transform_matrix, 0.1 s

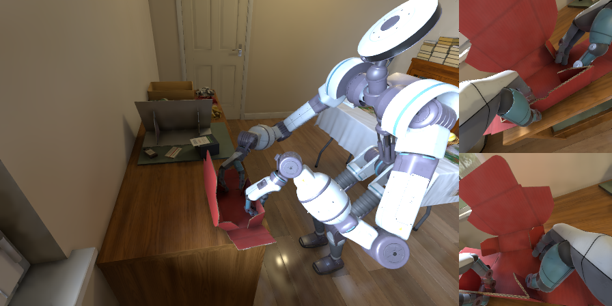R 714 25 36, -2 80 -60, 99 -6 -12, 46, tips 22 25 153, 30 91 155, 6 91 154. L 647 161 27, -9 0 -100, -100 -2 9, 0, tips 21 -50 154, 29 -67 153, 6 -67 153. Base. Camera 926 737 726, -21 -80 -56, -97 23 4
right matrix: 0.131 0.991 -0.019 0.714 0.600 -0.064 0.797 0.025 0.789 -0.116 -0.603 0.036; gripper: 0.046; thumb: 0.022 0.025 0.153; index: 0.030 0.091 0.155; middle: 0.006 0.091 0.154
left matrix: 0.018 -0.996 -0.089 0.647 -1.000 -0.018 0.004 0.161 -0.005 0.089 -0.996 0.027; gripper: 0.000; thumb: 0.021 -0.050 0.154; index: 0.029 -0.067 0.153; middle: 0.006 -0.067 0.153
base: 0.000 0.000 0.000

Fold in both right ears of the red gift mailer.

right matrix: 0.135 0.991 -0.023 0.719 0.576 -0.060 0.816 -0.009 0.806 -0.124 -0.578 0.035; gripper: 0.057; thumb: 0.021 0.017 0.152; index: 0.030 0.098 0.155; middle: 0.006 0.096 0.154
left matrix: 0.018 -0.994 -0.105 0.646 -1.000 -0.019 0.006 0.161 -0.008 0.104 -0.994 0.012; thumb: 0.025 -0.082 0.140; index: 0.029 -0.050 0.146; middle: 0.007 -0.058 0.150
